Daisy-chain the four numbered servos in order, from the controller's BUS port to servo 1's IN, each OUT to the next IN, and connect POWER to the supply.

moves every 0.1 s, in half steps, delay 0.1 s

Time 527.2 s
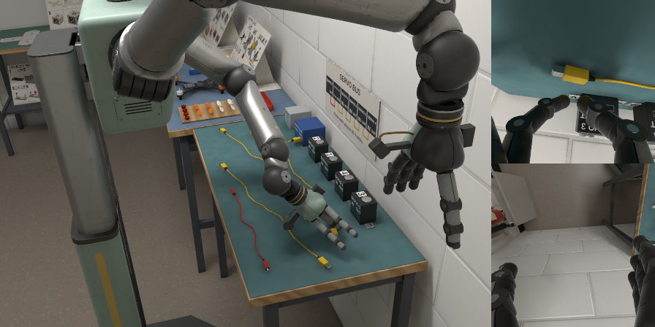C530 R562613406499600500476500597126t500425645i523574647m500574647r477574647e488522419 L549709529569571513476505597007t500514645i523399630m500489647r477397629e485628597

hold
hold
hold
L497498503500514500500t500503500m500496500
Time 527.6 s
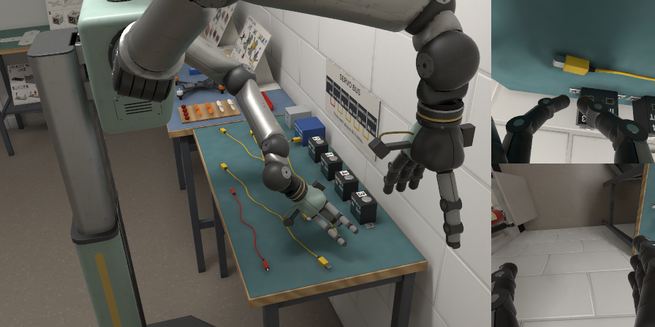C530 R562613406499600500476500597126t500425645i523574647m500574647r477574647e488522419 L549707529569571513476505597007t500514645i523399630m500489647r477397629e485628599

L496498506499530503500t500507500m500493500e523462530
L496498508499538504500t500508500m500491500
L498498507499538504500
L498498505499536504500t500504500
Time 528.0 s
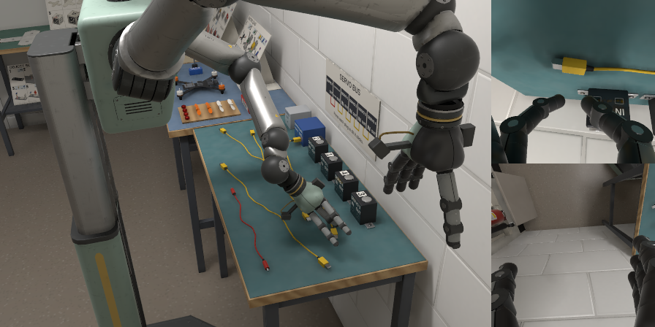C530 R562613406499600500476500597126t500425645i523574647m500574647r477574647e488522419 L549707530569572498498505600020t500519645i523399630m500482647r477397629e489621604

L498496505499538504500m500499500
L498498505499538504500
L498498505501536504500
L498496505501536504500
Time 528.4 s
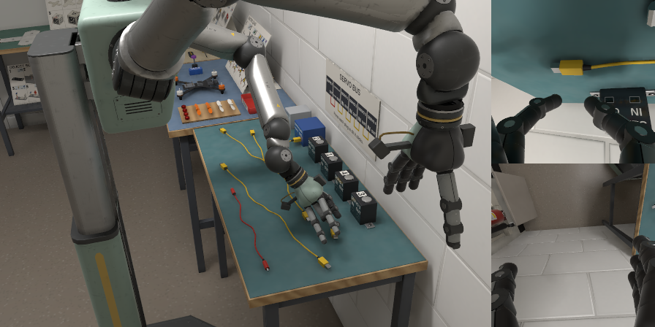C530 R562613406499600500476500597126t500425645i523574647m500574647r477574647e488522419 L548707530564574480525505597025t500522645i523399630m500479647r477397629e493612611

L499496504501538504500e512462515
L498498505501538504500
L498498507501538504500e503480516
L500498506501536504500e496494520
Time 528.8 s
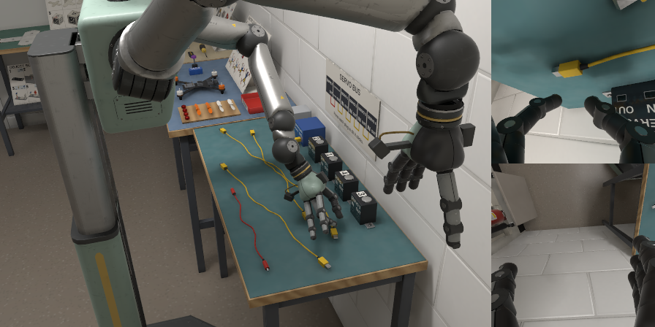C530 R562613406499600500476500597126t500425645i523574647m500574647r477574647e488522419 L548707531553577464551505586025t500522645i523399630m500480647r477397629e495604615

L499496504501536504500
L498496505503538503500e502488506
L499498504503538503500e499496504
L499498503503538503500
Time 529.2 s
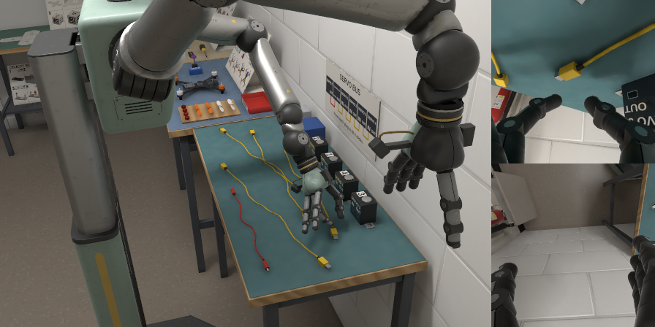C530 R562613406499600500476500597126t500425645i523574647m500574647r477574647e488522419 L548707531539579452573505568025t500522645i523399630m500480647r477397629e495601619

L499498503503538503500
L499496503503536501500
L498498505504536501500
L499498504505536502500
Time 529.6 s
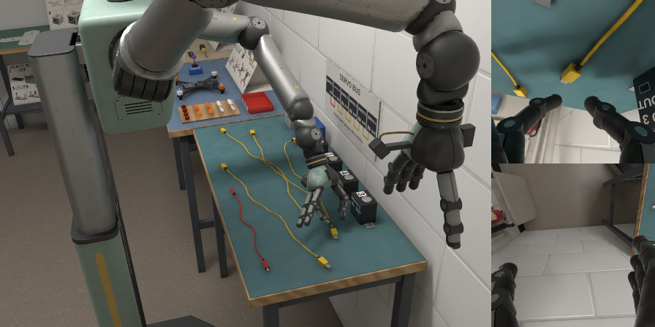C530 R562613406499600500476500597126t500425645i523574647m500574647r477574647e488522419 L548707531523580445589505546025t500522645i523399630m500480647r477397629e496599618

L501498502505538502500e509500470
L499498503504538501500
L497498503503536501500e509502465
L499496504504536501500e508504461
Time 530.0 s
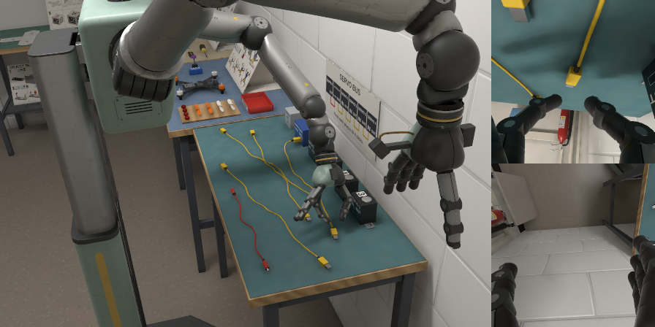C530 R562613406499600500476500597126t500425645i523574647m500574647r477574647e488522419 L548707532507582444598505519025t500522645i523399630m500480647r477397629e498597612

L498498501504534501500
L496498501502520499500
L498498501502506499500
hold
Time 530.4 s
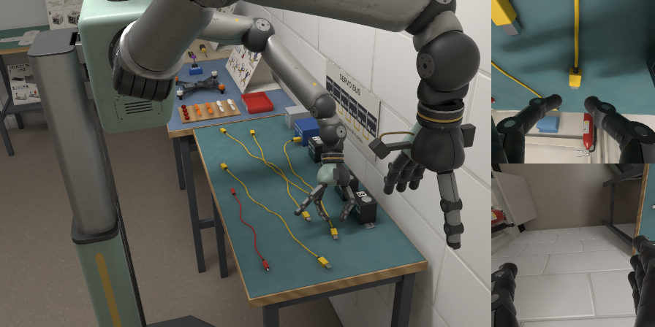C530 R562613406499600500476500597126t500425645i523574647m500574647r477574647e488522419 L548707532495584445600505500025t500522645i523399630m500480647r477397629e500597606

L496498501500500500500
L497500503
L497516499500496500500
L496532495500492500500
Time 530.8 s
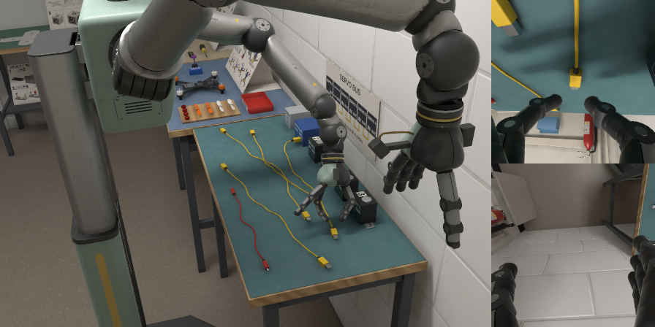C530 R562613406499600500476500597126t500425645i523574647m500574647r477574647e488522419 L548707532495584446600505500025t500522645i523399630m500480647r477397629e500597605

L496534495
L497530497
L497524499
L496520501
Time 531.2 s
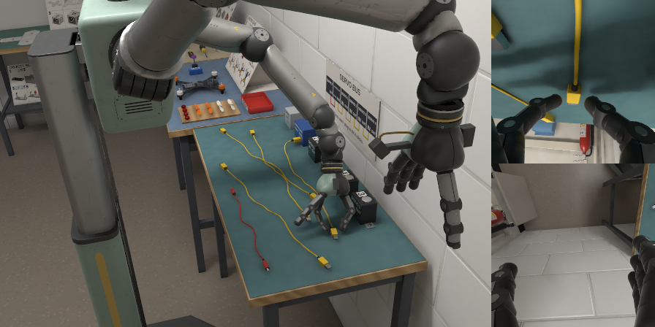C530 R562613406499600500476500597126t500425645i523574647m500574647r477574647e488522419 L547715531497584446600506503025t500522645i523399630m500480647r477397629e498603602

hold
L494506502
hold
Lt500502501
Lt500500501m500502500
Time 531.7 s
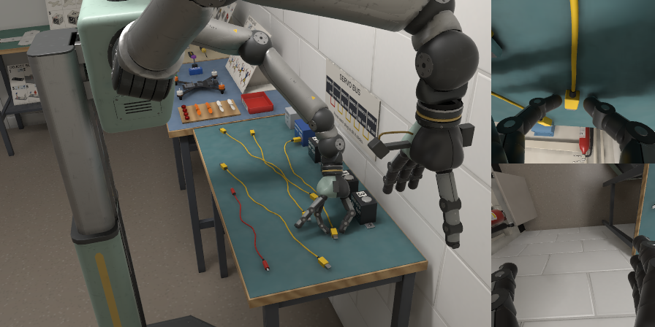C530 R562613406499600500476500597126t500425645i523574647m500574647r477574647e488522419 L548716531498584445600505503024t500521644i523399630m500480647r477397629e498605601

L494504502t500497501m500505500
L494502500m500505500
Lt500496501m500505500
Lt500495500m500506500
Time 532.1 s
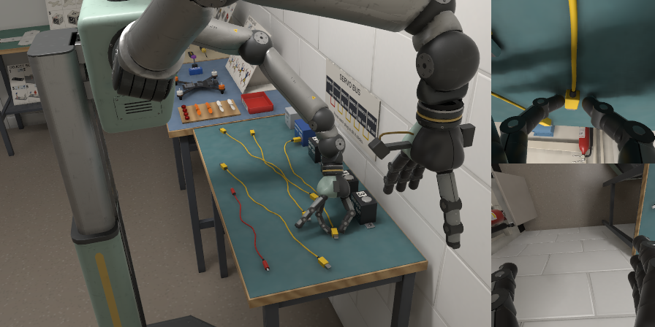C530 R562613406499600500476500597126t500425645i523574647m500574647r477574647e488522419 L548716531498584445600505503018t500519645i523399630m500483647r477397629e498605601

Lt500495500m500506500
L491504499499500503500t500494500m500506500
Lt500493497i500499499m500510496r500501501
L489504499t500480491i500502501m500529484r500505504
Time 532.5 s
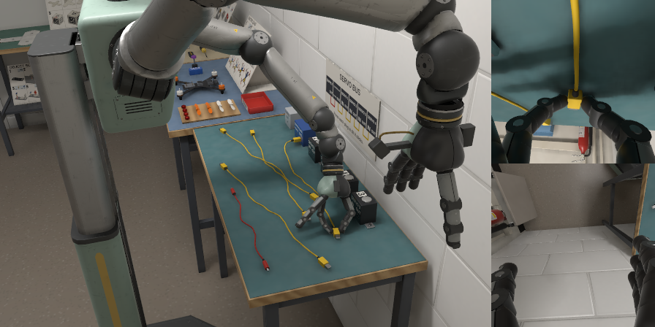C530 R562613406499600500476500597126t500425645i523574647m500574647r477574647e488522419 L549716531498584445600505504013t500518646i523399630m500487648r477397629e498605601

Lt500469482i500505504m500543468r500506505
L492500501t500466478i500507505m500545463r500506505
L492484501t500466479i500505504m500545464r500506505
L493466504501498502500t500467480i500503502m500546464r500506505
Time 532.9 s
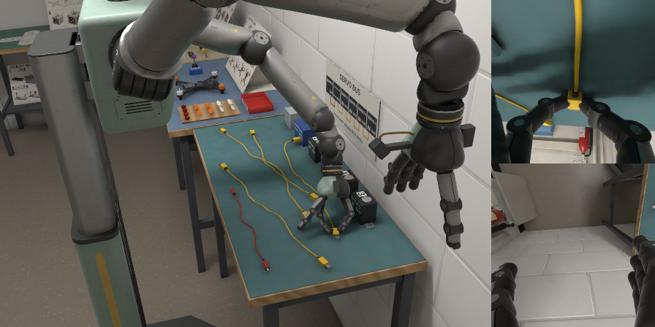C530 R562613406499600500476500597126t500425645i523574647m500574647r477574647e488522419 L548716531497584445600505503009t500515644i523408638m500489646r477403634e498605601

L493454522501486502500t500472485i500502501m500541471r500507505
L488458540501476502500t500477489i500504503m500535478r500507504
L484472552499468503500t500483493i500506504m500527485r500507504
L482486557499464503500t500485494i500506503m500525487r500507504
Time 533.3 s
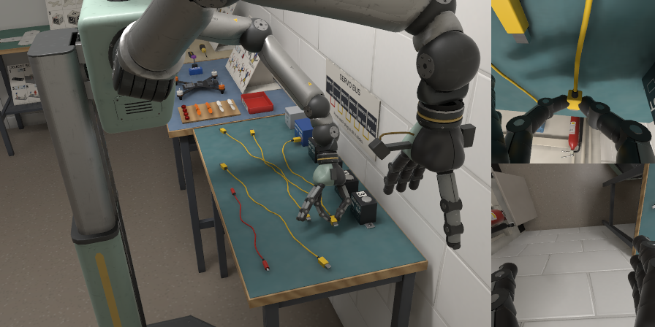C530 R562613406499600500476500597126t500425645i523574647m500574647r477574647e488522419 L546708536503584446599506516009t500515644i523411640m500489646r477412640e498599611

L482494557499462503500i500501501r500507504
L483496555499462503500r500507504
L483496555498464501500i500500499
L483496556498464501500t500483493i500498499
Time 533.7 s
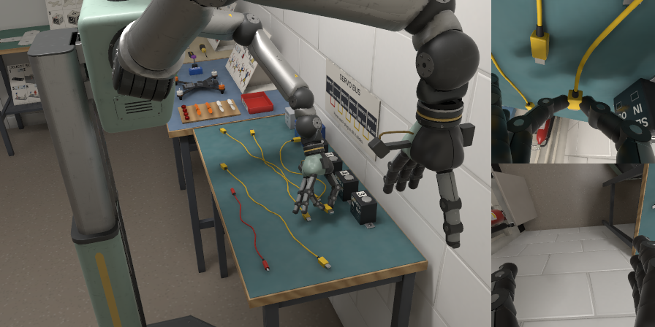C530 R562613406499600500476500597126t500425645i523574647m500574647r477574647e488522419 L543707548517584448590508543010t500516644i523413641m500489646r477419644e491599628

L484496558497462503500
L483498556497462503500
L483498556498464501500
L483498556498462501500
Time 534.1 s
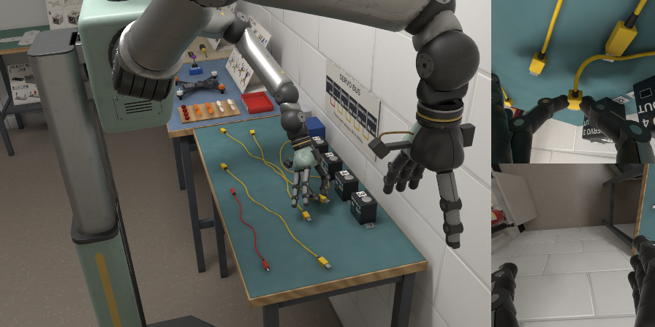C530 R562613406499600500476500597126t500425645i523574647m500574647r477574647e488522419 L540706560530583454574510567010t500516644i523413642m500489646r477421645e482600641

L483498555498462501500
L483498555498462501500e467500534
L485496554498464501500
L483496556499464503500
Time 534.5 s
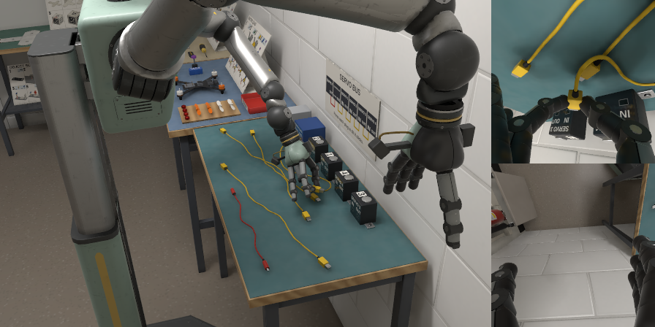C530 R562613406499600500476500597126t500425645i523574647m500574647r477574647e488523419 L537706573542583463552512585010t500516644i523413641m500489646r477421645e473601650

L483496556498464501500
L483498555498464501500
L483498555498462501500
L485498554497462499500
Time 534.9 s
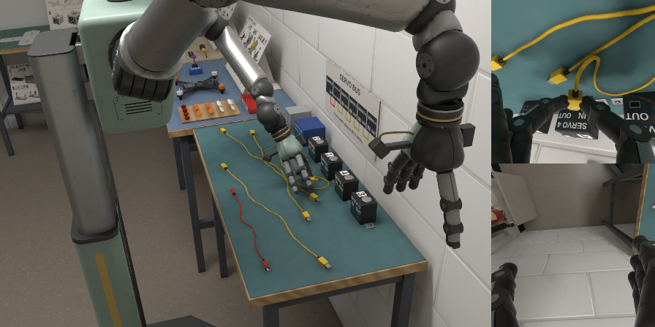C530 R562613406499600500476500597126t500425645i523574647m500574647r477574647e488523419 L534705585549583475527513595010t500516644i523413641m500489646r477421645e465602657

L485498554497462499500
L485498556498462501500e475498515
L485498556498464501500e477496514
L489502555500464500500e482504508
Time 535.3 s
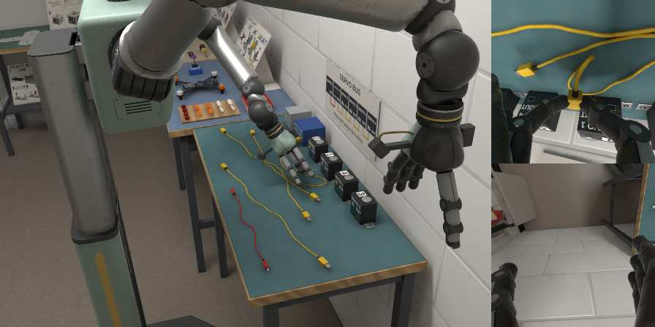C530 R562613406499600500476500597126t500425645i523574647m500574647r477574647e488522419 L531705597555583488498515599010t500516644i523413641m500489646r477421645e458602661

L504514549506468500500e502510495
L519524544513474502500
L529530530516484503500
L531530515516494503500t500482492m500527485
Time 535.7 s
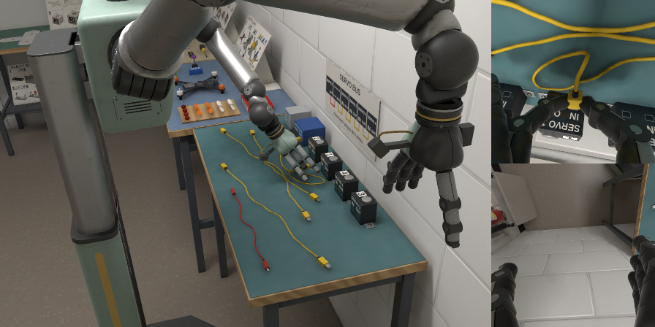C530 R562613406499600500476500597126t500425645i523574647m500574647r477574647e488522419 L533709607555583505477509597010t500516644i523413641m500489646r477421645e458604661

L520516504511500502500t500484493m500525487
L504504501504500501500
hold
hold
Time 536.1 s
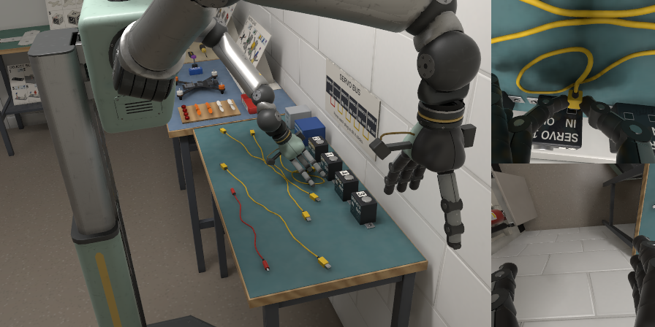C530 R562613406499600500476500597126t500425645i523574647m500574647r477574647e488522419 L537712608554584511476503597010t500516644i523413641m500489646r477421645e463607656

hold
hold
L500500500
hold
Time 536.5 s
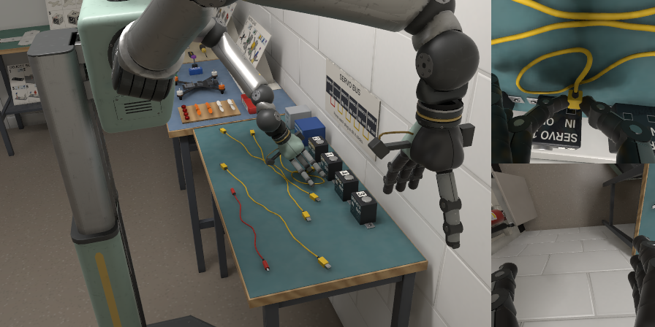C530 R562613406499600500476500597126t500425645i523574647m500574647r477574647e488522419 L537712609554584511476503597010t500516644i523413641m500489646r477421645e462607656

L498500501
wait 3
L499498503
L506498504497502497500
L514498504496504495500
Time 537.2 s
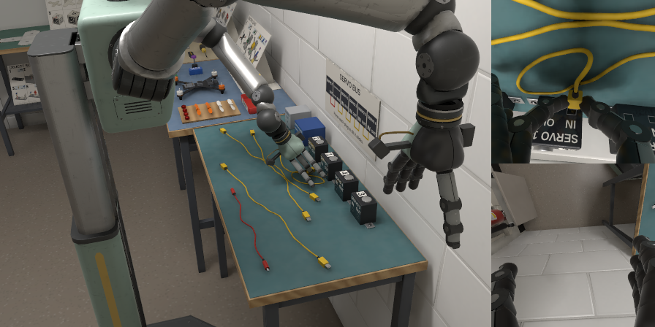C530 R562613406499600500476500597126t500425645i523574647m500574647r477574647e488522419 L537712608554584511476503597010t500516644i523413641m500489646r477421645e463607656

L516498505
L516498505499502498500
L515498506
L512498504
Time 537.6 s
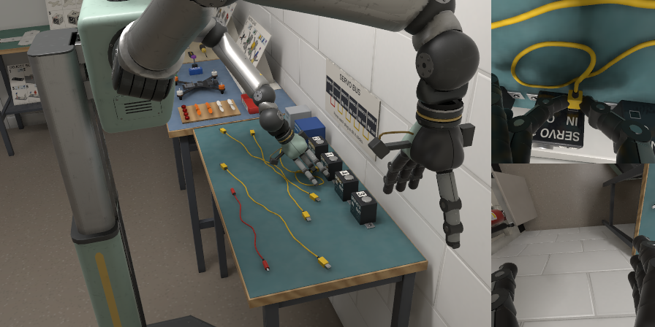C530 R562613406499600500476500597126t500425645i523574647m500574647r477574647e488522419 L541712609556583509478505597010t500516644i523413641m500489646r477421645e463607656

L515498506t500482492m500527485
L517498507t500479490m500532481
L520500508t500475488m500536477
L522498509t500473485m500540472
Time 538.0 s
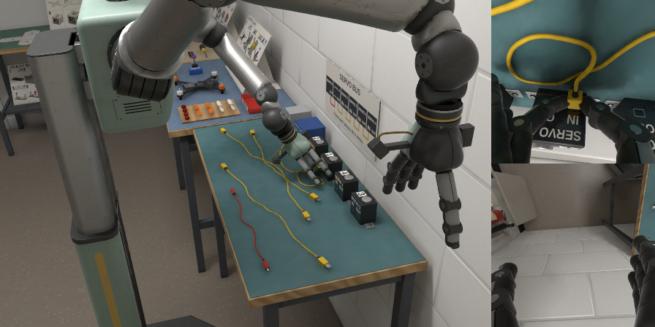C530 R562613406499600500476500597126t500425645i523574647m500574647r477574647e488522419 L543712610555583508478505597009t500516644i523413641m500489646r477421645e464607655

L520498508t500470483m500543467
Lt500467481m500546463
hold
hold
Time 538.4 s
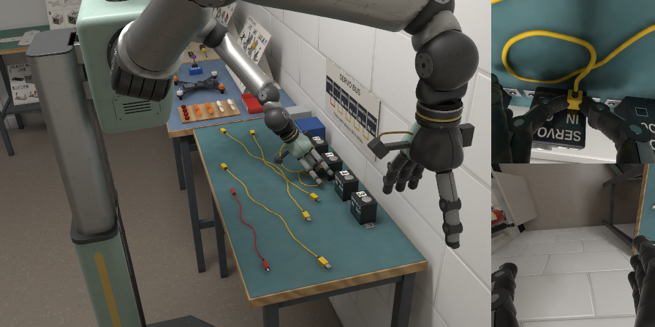C530 R562613406499600500476500597126t500425645i523574647m500574647r477574647e488522419 L544713610555583508478505598009t500515644i523413641m500489646r477421645e464607655

L501498502t500468481e504496499
L489500499e499496503
L489500499
Lt500470483m500544467
Lt500469483m500545466
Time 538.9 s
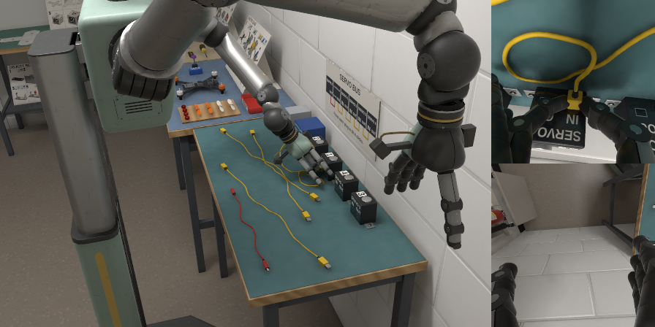C530 R562613406499600500477500597126t500425645i523574647m500574647r477574647e488522419 L544713610556582509478505597009t500515644i523413641m500489646r477421645e464607655

Lt500468481m500546463
Lt500475487m500538475
L496500499t500491497i500499500m500515494
L498500501t500501500m500500501
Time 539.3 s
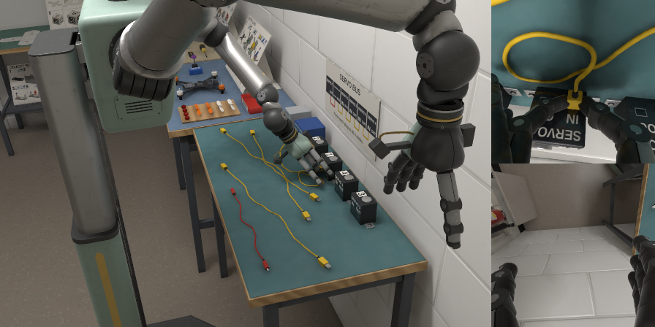C530 R562613406499600500477500597126t500425645i523574647m500574647r477574647e488522419 L544713610556582509478505597009t500515644i523413641m500489646r477421645e464607655

Lm500499500
Lt500501499
Li500501501m500500499
L496498501t500502500i500502501m500499499
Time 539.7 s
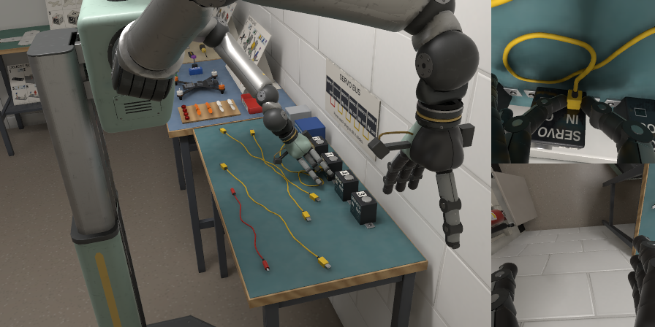C530 R562613406499600500476500597126t500425645i523574647m500574647r477574647e488522419 L544713610556582509478505597014t500518644i523413641m500486647r477421645e464607655

L487482500t500502500i500501501
L477466495499502498500
L469464483499512498500i500497498m500499500r500497499
L468472469500522500500i500491494m500497500r500487493
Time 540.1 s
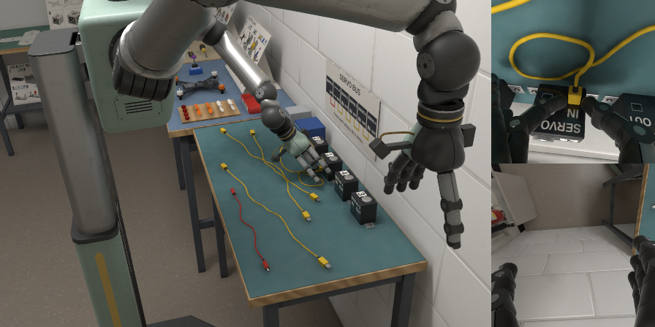C530 R562613406499600500476500597126t500425645i523574647m500574647r477574647e488522419 L541709609556582508479505598016t500519644i523413641m500485646r477421645e462605657

L476484462500530500500i500490493r500487492
L485494457500536500500t500500501i500492494r500489493
L491500455501538502500i500490492r500489491
L491500455499538503500i500494495r500489491e517490494
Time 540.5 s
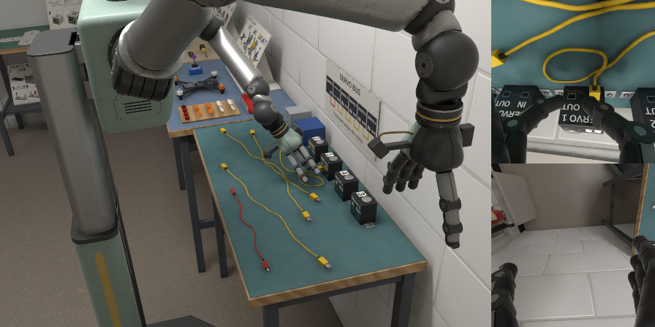C530 R562613406499600500476500597126t500425645i523574647m500574647r477574647e488522419 L536706601557582496500505600019t500520644i523405636m500483646r477409639e461602659

L491500456498536501500i500494495e517490494
L491500456500536500500i500497497e516492492
L491500456500536500500r500495495
L491500456500538500500i500499499r500497498
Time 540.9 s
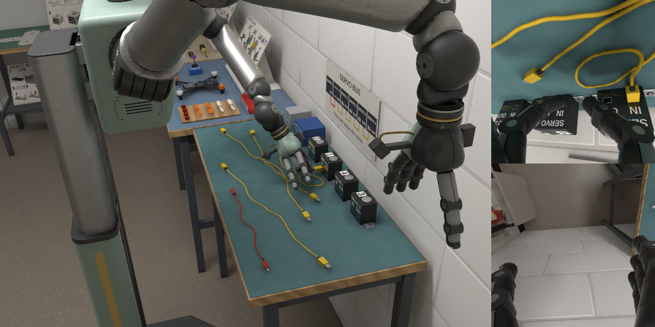C530 R562613406499600500476500597126t500425645i523574647m500574647r477574647e488523419 L535706590552583481528505596019t500520645i523398630m500483646r477402633e464600658

L491500455500538500500i500496497
L491500456500536500500r500496496
L491500456500536500500i500498498
L491500456500538500500
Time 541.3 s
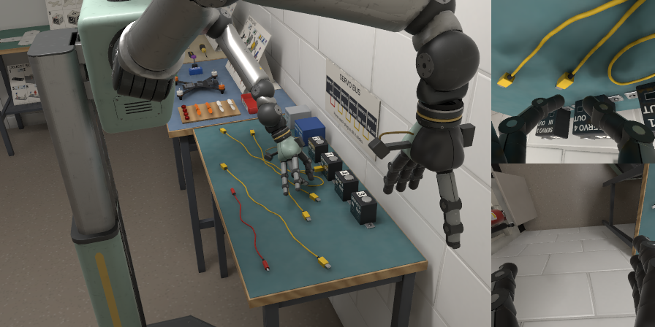C530 R562613406499600500476500597126t500425645i523574647m500574647r477574647e488522419 L533706580545583467553505585019t500520645i523398630m500483646r477400631e468600656

L491500456501538502500e535490473
L493500454501536502500e538490470
L493500454500536500500e536494469
L491502455500538500500
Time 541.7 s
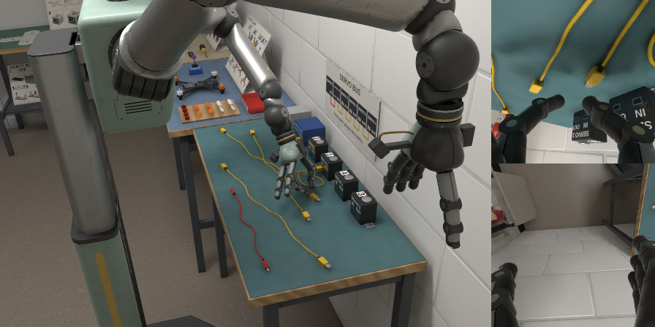C530 R562613406499600500476500597126t500425645i523574647m500574647r477574647e488522419 L532707570533583456575505566019t500520645i523397629m500483646r477398629e475598650

L493498456500536500500
L493498456500536500500
L491500455500538500500
L491500456500536500500
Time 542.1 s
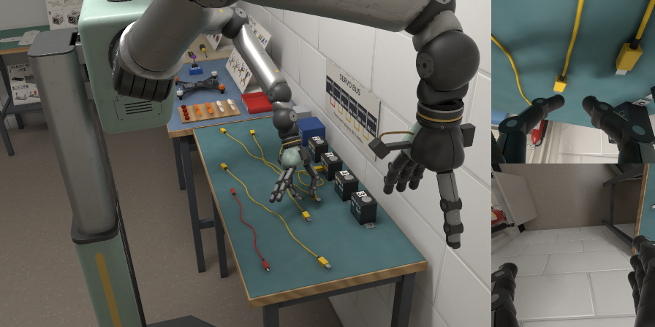C530 R562613406499600500476500597126t500425645i523574647m500574647r477574647e488523419 L530707559520584449590505543019t500520645i523397629m500483646r477398629e482597643

L495500474500520500500
L497498492500506500500
L496498501
hold
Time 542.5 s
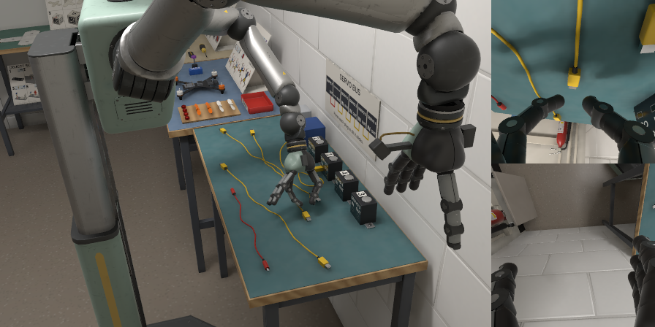C530 R562613406499600500476500597126t500425645i523574647m500574647r477574647e488522419 L530707553511584446596505527019t500520645i523397629m500483646r477398629e486597638

hold
hold
L499516496t500502500m500497501
L498532494502502499500
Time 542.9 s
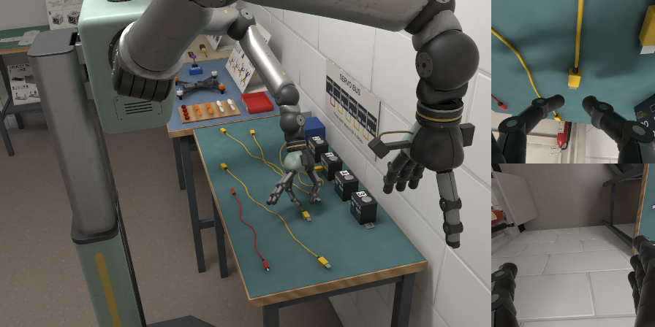C530 R562613406499600500476500597126t500425645i523574647m500574647r477574647e488522419 L529707553511584446596505527019t500520645i523397629m500483646r477398629e486597638

L499534496m500497500
L499528498500500500500
L496524501t500501500
L496520501
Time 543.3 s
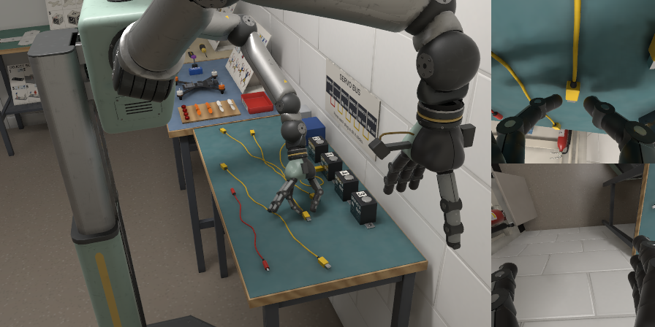C530 R562613406499600500476500597126t500425645i523574647m500574647r477574647e488522419 L530714552510584447596505527024t500521645i523397629m500480646r477398629e487601634

hold
L496506501
hold
Lt500503501
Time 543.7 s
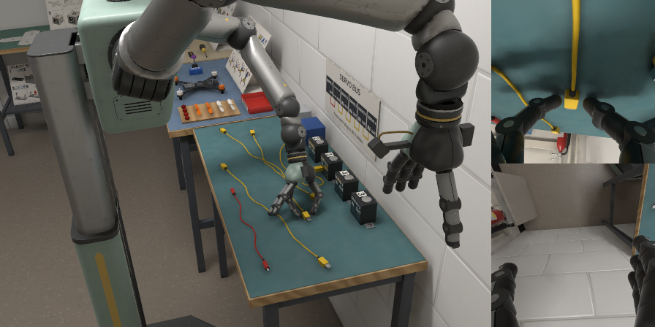C530 R562613406499600500476500597126t500425645i523574647m500574647r477574647e488522419 L530716552511584447596505527023t500520644i523397629m500479646r477398629e487603634

Lt500500501m500501500
Lt500497501m500504500
L496504499
Lt500496500m500504500
L493504498t500496500m500504500
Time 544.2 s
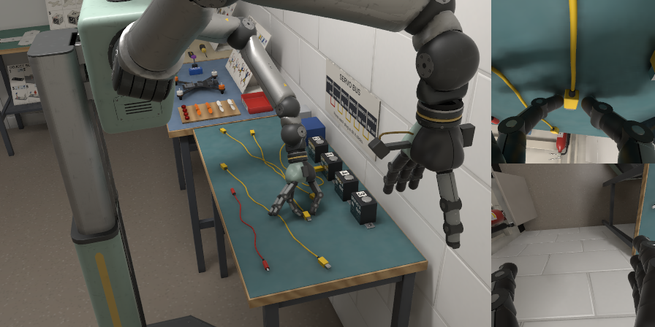C530 R562613406499600500476500597126t500425645i523574647m500574647r477574647e488523419 L530716552511584447596505527019t500518645i523397629m500482646r477398629e487603634

Lt500495500m500504500
Lm500505500
Lt500495500m500505500
Lt500494498m500508497r500500501
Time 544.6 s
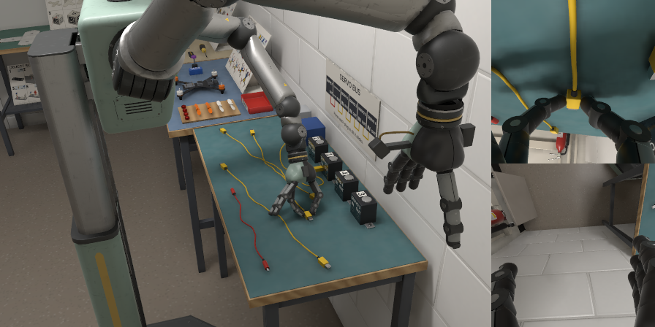C530 R562613406499600500476500597126t500425645i523574647m500574647r477574647e488523419 L530716552511584447596504527014t500517645i523397629m500486647r477398629e487603634

Lt500481491i500505504m500527485r500503503
L491502499t500469482i500506505m500542470r500506505
L491486499t500466479i500506505m500544466r500506505e506488498
L494468502i500506505m500544466r500506505e504476507
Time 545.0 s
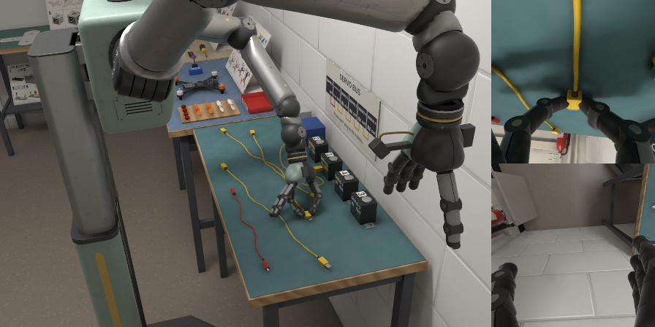C530 R562613406499600500476500597126t500425645i523574647m500574647r477574647e488523419 L530716552510584447596505527009t500515644i523402632m500488645r477401632e487603634

L500456513498488501500t500472484i500506505m500539473r500506505e495474523
L498458524499476503500t500478489i500507505m500533481r500507505e481478538
L497470535499470503500t500484493i500507504m500525487r500507505
L498486537499468503500t500485494i500507504m500523489r500507504
